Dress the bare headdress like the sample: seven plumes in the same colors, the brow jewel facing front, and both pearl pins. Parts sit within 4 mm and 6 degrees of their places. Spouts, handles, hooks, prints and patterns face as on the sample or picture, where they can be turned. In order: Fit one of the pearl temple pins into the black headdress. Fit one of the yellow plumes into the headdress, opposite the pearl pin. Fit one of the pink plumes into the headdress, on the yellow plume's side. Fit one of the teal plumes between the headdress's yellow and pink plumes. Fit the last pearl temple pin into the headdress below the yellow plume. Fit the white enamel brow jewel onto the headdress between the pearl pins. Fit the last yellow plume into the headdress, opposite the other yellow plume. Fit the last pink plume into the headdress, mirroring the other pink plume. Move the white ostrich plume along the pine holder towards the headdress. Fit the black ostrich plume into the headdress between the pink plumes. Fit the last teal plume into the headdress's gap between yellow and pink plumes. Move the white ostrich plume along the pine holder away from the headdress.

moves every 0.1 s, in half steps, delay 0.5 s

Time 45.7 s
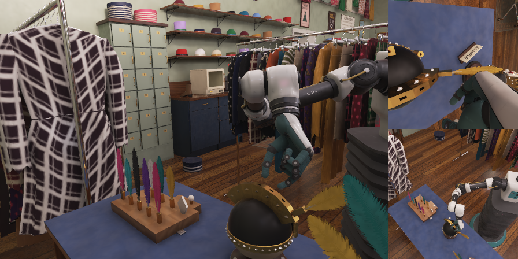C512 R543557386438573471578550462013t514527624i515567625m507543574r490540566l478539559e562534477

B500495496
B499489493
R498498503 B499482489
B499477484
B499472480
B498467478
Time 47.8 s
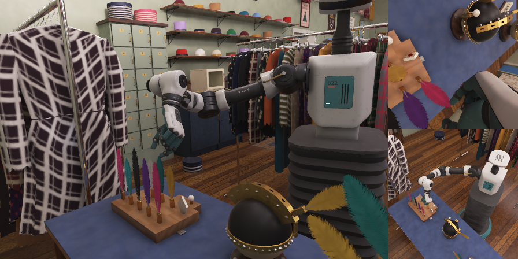C512 R467557458433574490564549441013t514527624i515567625m507543574r490540566l478539559e511533541

B498478485
B499484489
B500491493
B500496497
hold
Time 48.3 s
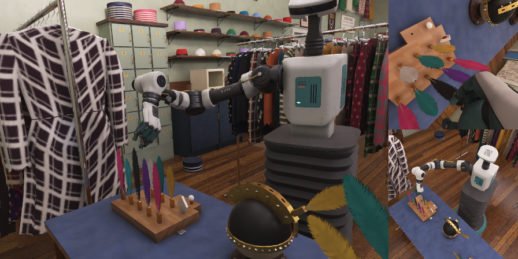C512 R449557483433574496558549435013t514527624i515567625m507543574r490540566l478539559e502533559

hold
hold
hold
hold
hold
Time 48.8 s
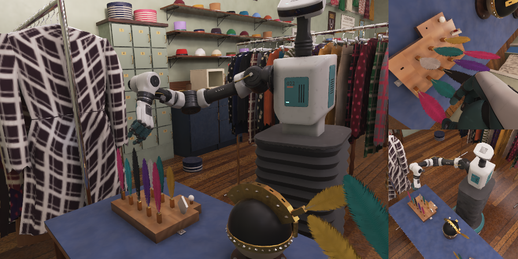C512 R442557494433574498556549433013t514527624i515567625m507543574r490540566l478539559e498533569

hold
R502502497495500497500
R500512493491502492500
R497522489484502488500
R496530486478502485500
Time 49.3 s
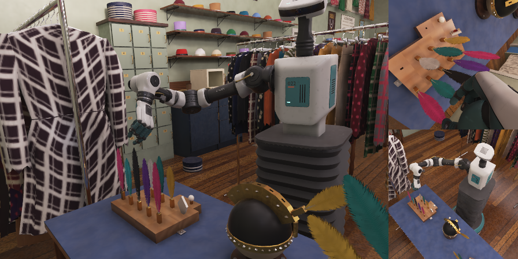C512 R442557494433574499556549433013t514527624i515567625m507543574r490540566l478539559e498533569

R496538486473502482500
R499540486471502479500
R500542488470502480500
R501540491469504482500
R503540495469506482500
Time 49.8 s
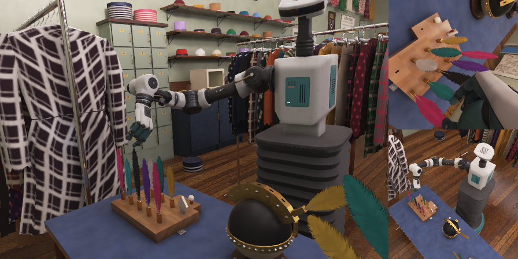C512 R442561492437578493558540429013t514527624i515567625m507543574r490540566l478539559e499535570

R505538496467506481500
R502538501467506485500
R496536507466508492500
R487538518466512499500
R480538527471514506500
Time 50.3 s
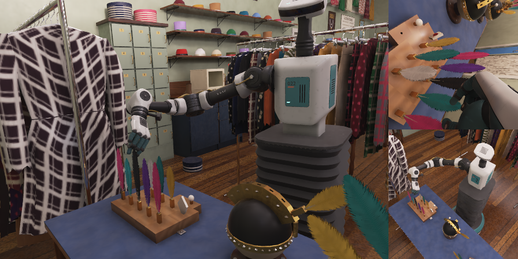C512 R441571489450583475560512421013t514527624i515567625m507543574r490540566l478539559e502538572

R476544534478514515500
R475550536485514522500
R479556536493508528500
R485556530499502534500
R492550514503494534500
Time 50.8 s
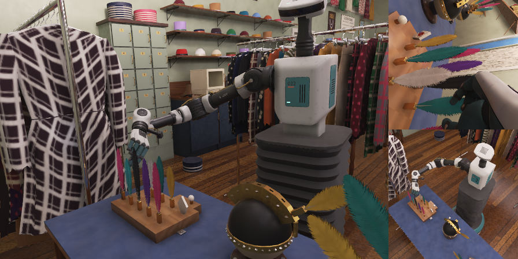C512 R439583490455576452553480418013t514527624i515567625m507543574r490540566l478539559e508545578

R498546499507486532500
R502540485508482526500
R504534477508480518500
R503528471506482510500
R498522471504488505500
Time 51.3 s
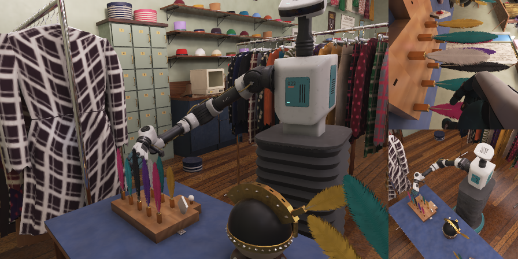C512 R433595499438560450551482416013t514527624i515567625m507543574r490540566l478539559e514551580

R492516477503494502500
R489510482
R489506487
R493506489500500500500
R497502494
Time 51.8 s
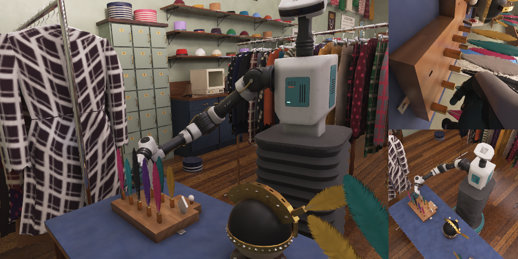C512 R432606495435550443565499424013t514527624i515567625m507543574r490540566l478539559e515561570

hold
hold
hold
hold
R502494501
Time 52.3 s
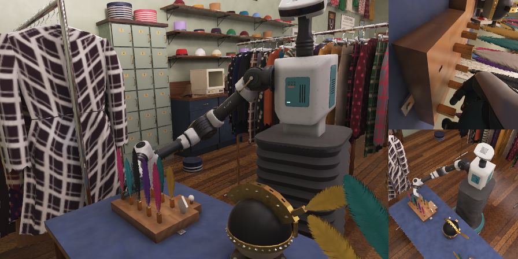C512 R430610490436550442567500426013t514527624i515567625m507543574r490540566l478539559e513564560

hold
R503494502
hold
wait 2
R501496498t501503500i500496500
hold
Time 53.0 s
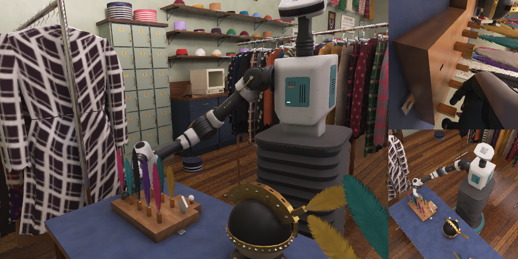C512 R429610490436550442567500426013t514527624i515567625m507543574r490540566l478539559e513564560

Ri500496500
Rt500503500i500496500
Ri501496500
Ri501496500
Rt500503500i501496500
Ri500496500
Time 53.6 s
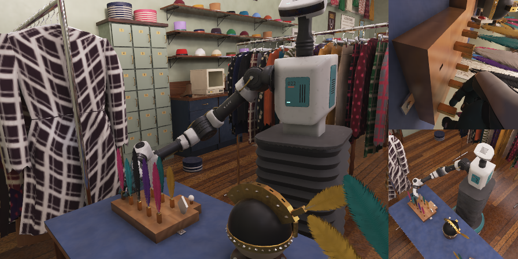C512 R429610490436550442567500426009t515529624i515563625m507543574r490540566l478539559e513564560

R502482501i499500500
R502468501i500496499
R502458501t500505498i501493497m500500497r500500497l501500498
R502456501502502501500
R497454510506508506500t500507498i501493498m500500497r500500497l501500497
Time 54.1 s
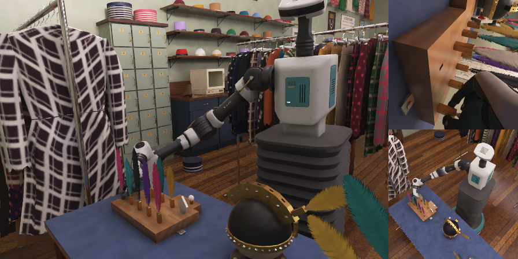C512 R429610490436550442567500426004t515532624i516559626m507543574r490540566l478539559e513564560

R493450517511514509500m500500497r500500497
R496440519517514507500m500500497r500500497l500500498
R503432511520512505500m500500497r500500497l500500498
R513428501526506499500
R523432492529498494500t501506499m500500497r500501498l500501498
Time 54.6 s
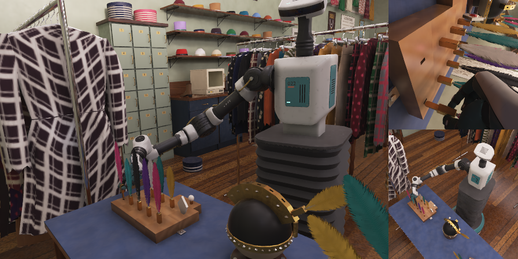C512 R429602490435550443566501425003t515532624i516557625m507543571r490540564l479539557e512561564

R529440489529490489500
R533446487529488486500
R541450482524488486500m500501498r500501499l500501499
R547446474520490489500
R562446460514490492500
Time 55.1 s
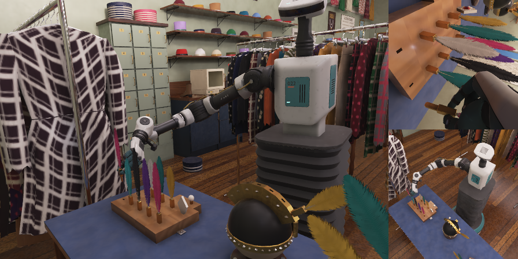C512 R430585493429559461559519422002t515533624i516557625m507543567r490540560l479540554e507542578

R577448447508492498500r500501499
R582454439503494502500
R585458433500496504500
R582462430494498506500
R579466428493498508500
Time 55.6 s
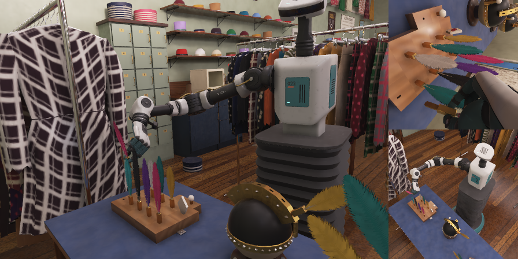C512 R439574489439572467568528432002t515534624i516557625m507544564r490541558l478541553e503537575

R575470430493498508500
R568474435492498507500
R557478445492500507500
R546480457494500506500
R533486471495500504500
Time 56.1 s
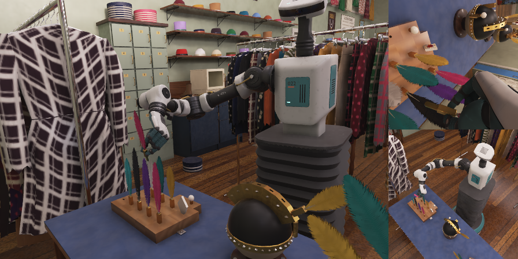C512 R462563470437569465570531435002t515534624i516557625m507545564r490542558l478541552e502544567

R524490479
hold
R506494497
hold
hold
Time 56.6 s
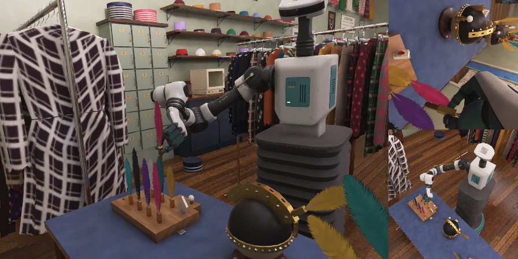C512 R475558457433564461568531434002t515534624i516557625m507545564r490542558l478541552e503555554

hold
hold
hold
R503500499
hold
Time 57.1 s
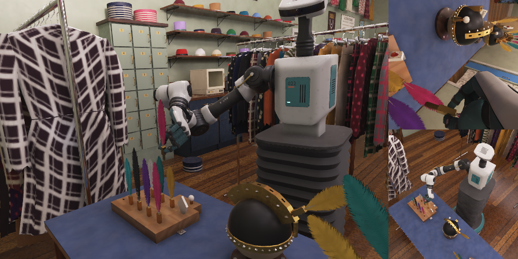C512 R476557456433563461568530434002t515534624i516557625m507545564r490542558l478541552e504556552

hold
hold
B500503500
B500513500
B500527499
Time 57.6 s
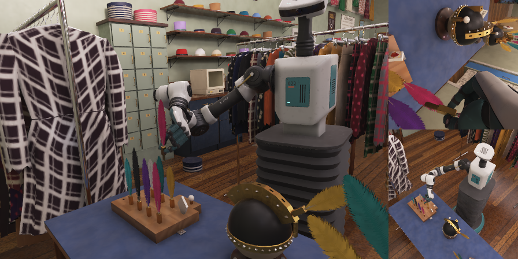C512 R476558456434563461568530434002t515534624i516557625m507545564r490542558l478541552e504556552

B500540499
R514492492501500503500 B500551499
B500558499
B500561499
B500560499
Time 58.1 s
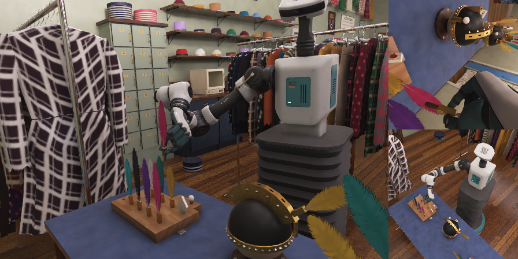C512 R479558453434564460568530433002t515534624i516557625m507545564r490542558l478541552e508557549

B500554499
R494500506 B500548499
B500537499
B500524499
Rt502506498 B500511500
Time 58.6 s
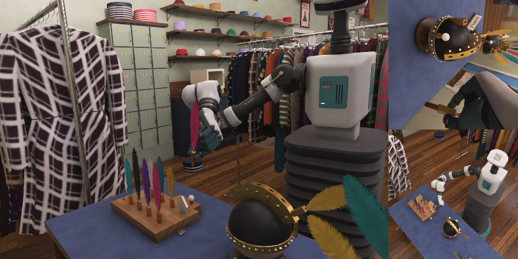C512 R506557433433563461568531433002t515534624i516557625m507545564r490542558l478541552e533557531

hold
hold
hold
hold
hold
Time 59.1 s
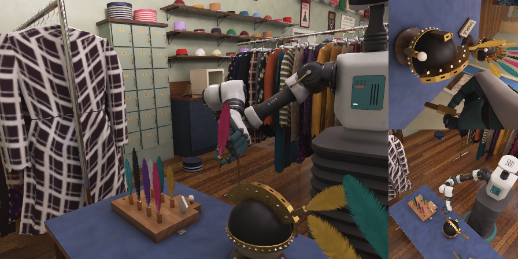C512 R519557423433563461567531433002t515534624i516557625m507545564r490542558l478541552e547556521

hold
hold
hold
R513494489499500502500
R528488475496500502500
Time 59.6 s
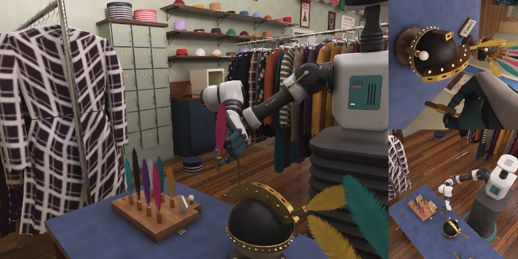C512 R518558424433563461568531433002t515534624i516557625m507545564r490542558l478541552e546556520

R545484459494500506500
R552480449493500508500
R563478439491498508500
R569476436491498508500
R571478437491500508500
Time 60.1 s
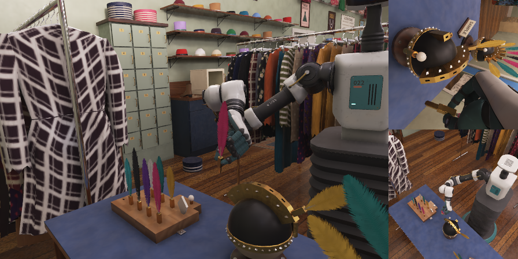C512 R520557422432562460567531433002t516534624i516557625m507545564r490542558l478541552e547559517

R570482439492500507500
R564492445492500507500
R554502455493500505500
R543510465495500504500
R533514475496500502500
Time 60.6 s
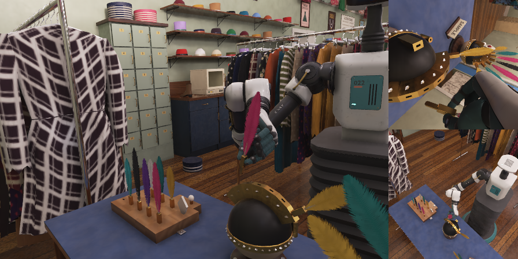C512 R534552408429555456566531431002t516534624i516557625m507545564r490542558l478541552e555569500

R519518488
R508518498
R502510501
R502502501
hold
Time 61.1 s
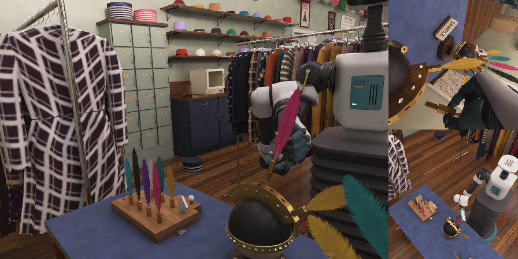C512 R547553395426549453564530429002t516534624i516557625m507545564r490542558l478541552e574579480

hold
R504498505496494502500t500505498
R506498510495488501500
R504500509496492500500
R502502504
R502504501
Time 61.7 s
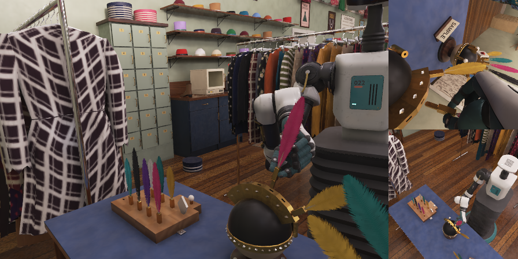C512 R548556394426548453564529429002t516534624i516557625m507545564r490542558l478541552e579582480

R503504502
R503504502
R501506503
hold
hold
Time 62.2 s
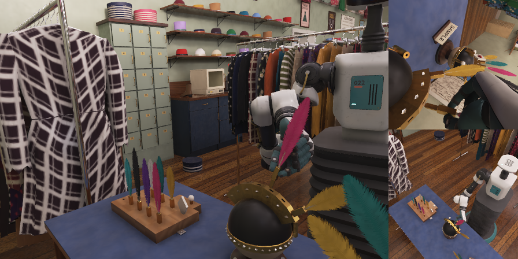C512 R549557396429546448568527432002t515534623i516557625m507545564r490542558l478541552e577582485

hold
R503496499
R504490498500500500500
R504488498
R504488498
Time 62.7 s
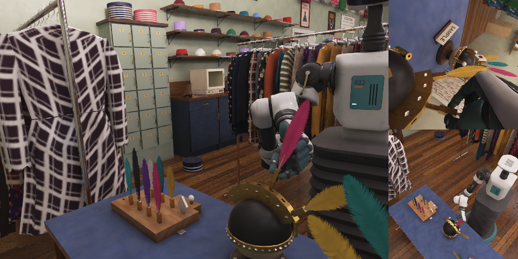C512 R549558396428546447568527432002t514534623i516557625m507545564r490542558l478541552e577583487

hold
R504494500
hold
hold
hold
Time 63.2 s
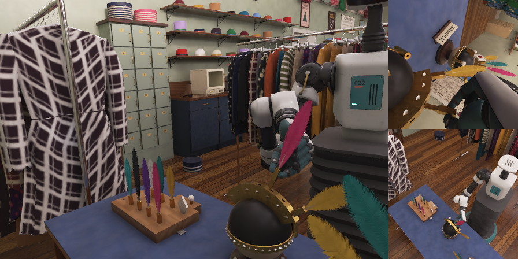C512 R549557396429546448568527432002t514534623i516557625m507545564r490542558l478541552e577582486

R501498498499500497500
R500498496500502493500
R499498495499502490500t502505499
R500496496496502491500
R501498498
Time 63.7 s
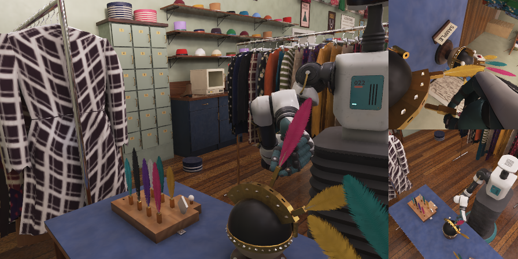C512 R549556396429546447568527432002t515534623i516557625m507545564r490542558l478541552e577582485

R502502501
R502502501
R502502501
R501506503
R501508503
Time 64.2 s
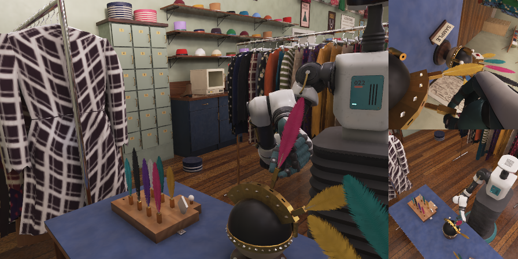C512 R548557395431550448568522430002t515534623i516557625m507545564r490542558l478541552e575581485

hold
hold
R502500501
hold
hold
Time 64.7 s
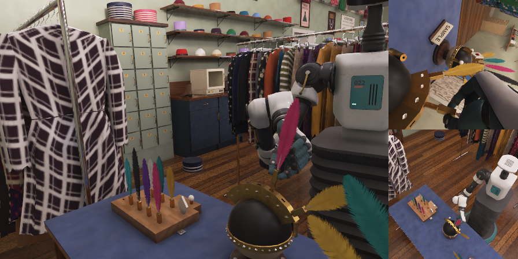C512 R548558395431550447568521430002t515534623i516557625m507545564r490542558l478541552e575582487

R502504501t502508498i501492497r499501499l500500499
R501510503502500501500t502509498i501491497m500500499
R498516503503500502500
R497518505r500501499
R497518505
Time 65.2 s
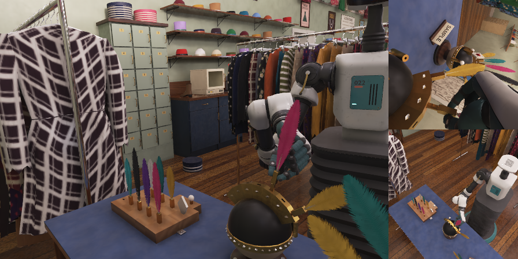C512 R548559395431550447568521430002t515534623i516557625m507545564r490542558l478541552e575582488

R498516503503500502500
R499514502
R499510502
R499508502
hold
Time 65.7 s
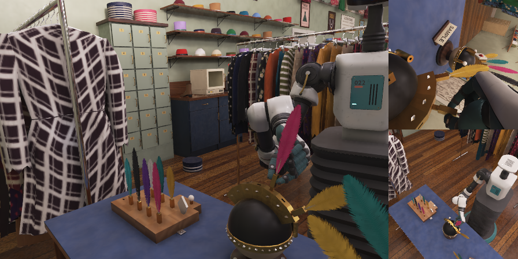C512 R547561396431550448568522430001t514535623i516557625m507545563r490543557l478541552e576583490

hold
R500502500t503506499i501493498
R502500501t501502499i500498499
R502500501500500500500t500499500i500501500
R503500502t500497500i500503500
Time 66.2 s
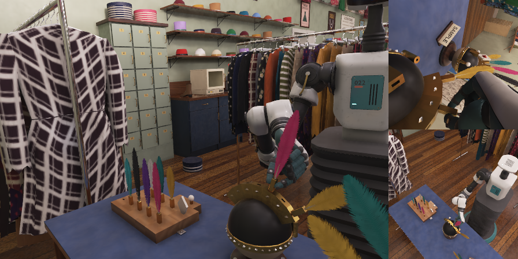C512 R547564396430549448568524431001t514535623i516557625m507545563r490543556l478541551e577583491

R512492507t500495500i499505500
R522484515t501492501i499509500m500500502r500498503l500500502
R521484524500498500500t501495501i499507500m500499507r500499503l501498505
R512492532501496498500i500504500m499500506r500498506l501498505
R498504547503494495500t501499500m499500503r500499503l500499502
R486516561504492493500m500500502r500500502l500500502
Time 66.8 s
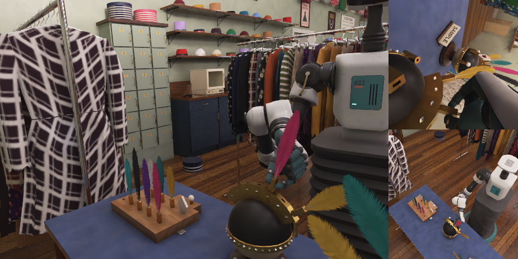C512 R547564397430550448568524431003t513534623i516559626m507545563r490543556l478541551e577583492

R479528576507490492500m500500502r500500502
R477538588509488489500
R477546593510488487500m500500502r500500502l501500502
R477552588510490487500m500500502r500500502
R469556577509490489500m500500502
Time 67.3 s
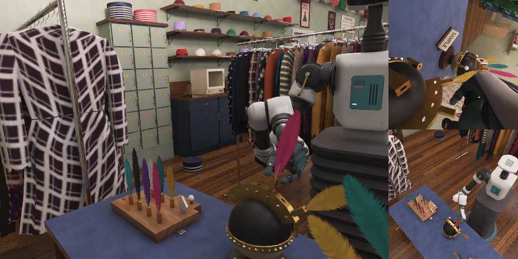C512 R550563404432551447570523433013t514527624i515567625m506544569r490541562l478539556e572582500

R459558567509492489500m500500502l500500501
R442556557506496490500m500500502r500499501
R431552548502498492500
R425546542499500495500
R420542542496502495500
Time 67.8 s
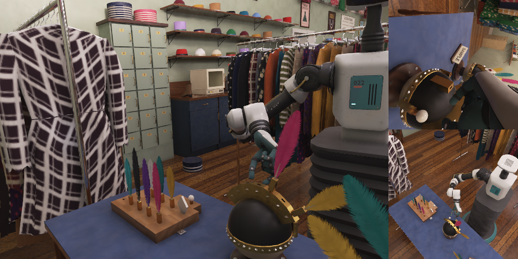C512 R543576429445563445579520442013t515527624i515567625m506544572r490541565l479539559e555554543

R417538547493504496500
R414532552492506498500
R411526557491506499500
R415522559489506498500
R421520565489506498500
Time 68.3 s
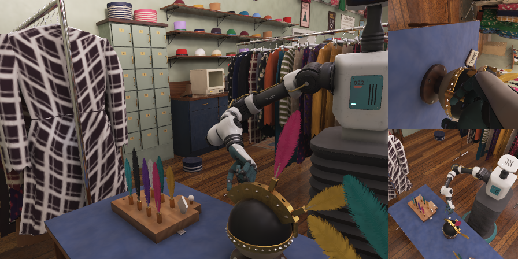C512 R528589442451568445582515445013t515527624i515567625m506543574r490540566l478539559e554543552

R422518571488508500500
R424518576487510502500
R428516576488512505500
R427516574487514506500
R429516567486514508500
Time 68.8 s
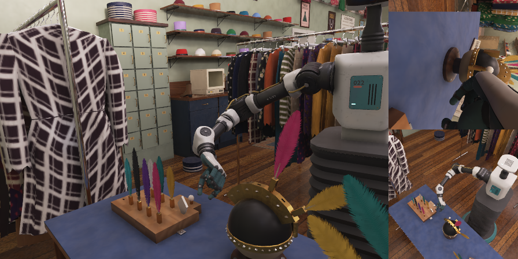C512 R505598456451565442580508441013t515527624i515567625m506543574r490540566l478539559e556543554

R436520551489514507500
R449520533492514507500
R465518512495510504500
R479514497498506503500
R485510489
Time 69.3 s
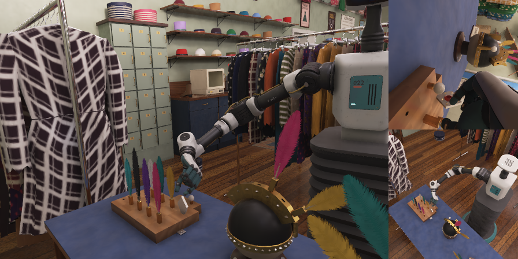C512 R484603476445558440574502433013t515527624i515567625m506543574r490540566l478539559e557547552

R489508487
R491504488
R494504490
R499500495
hold
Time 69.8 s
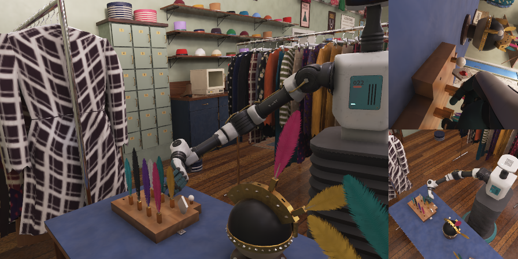C512 R471609483436550442568500426013t515527624i515567625m506543574r490540566l478539559e556558540

hold
hold
hold
R503494499
hold
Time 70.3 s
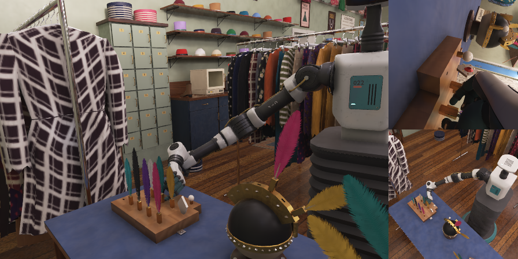C512 R469611481436550442567501426013t515527624i515567625m506543574r490540566l478539559e554559535

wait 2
R501494498t500504500i500495500
R498494499
Ri500495500
R503496499t500503500i501494500
Rt500503500i501495500
Rt500503500i501494500
Rt500501500i500499499
R503494499t500503499i500495498m500500499
